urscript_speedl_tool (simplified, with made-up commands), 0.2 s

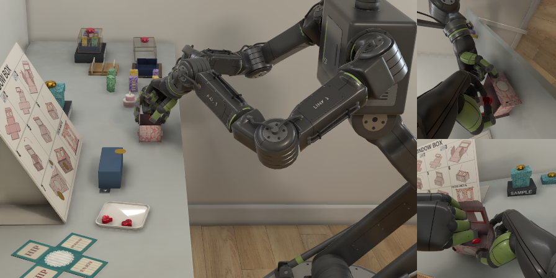R -124 718 1740, -1 64 -77, -100 -1 1, 31, tips 15 20 124, 15 88 125, 6 45 63, -10 43 56, -22 42 51. L -129 697 1687, -61 79 -5, 7 -1 -100, 8, tips 17 -30 106, 18 -62 107, 7 -43 68, -10 -41 60, -21 -41 54. Base. Camera 1576, 1 41 91, 100 -4 0

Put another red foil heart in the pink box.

right: speedl(in_tool([-0.003, 0.000, -0.003, 0.00, 0.00, 0.00]), a=5)
right: rq_move(211)
right: set_thumb([0.000, 0.000, 0.000])
right: set_index([0.000, 0.000, 0.000])
right: set_middle([0.000, 0.000, 0.000])
right: set_ring([0.000, 0.000, 0.000])
right: set_little([0.000, 0.000, 0.000])
left: speedl(in_tool([0.008, -0.040, 0.037, 0.00, -0.02, 0.00]), a=5)
left: rq_move(239)
left: set_thumb([0.000, 0.000, 0.000])
left: set_index([0.000, 0.000, 0.000])
left: set_middle([0.000, 0.000, 0.000])
left: set_ring([0.000, 0.000, 0.000])
left: set_little([0.000, 0.000, 0.000])
set_base([0.000, 0.000, 0.00])
